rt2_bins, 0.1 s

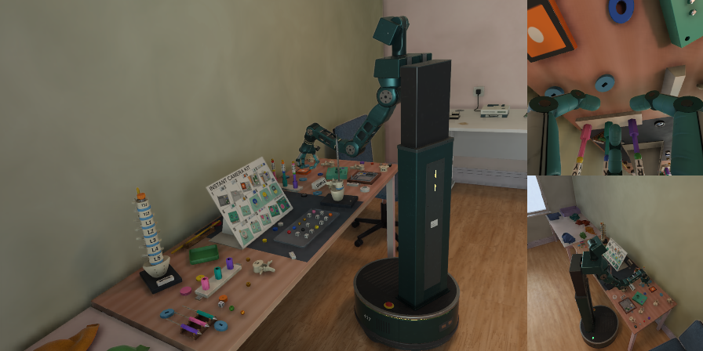R 561 195 75, -6 28 -96, -94 29 15, 46, tips 0 -32 136, 27 16 136, -27 16 136. Base. Camera -1288 1394 841, 84 -42 -33, -48 -87 -12

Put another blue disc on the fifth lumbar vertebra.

0 131 128 124 118 125 138 175 128 128 128 128 128 128 128 128 128 128 128 128
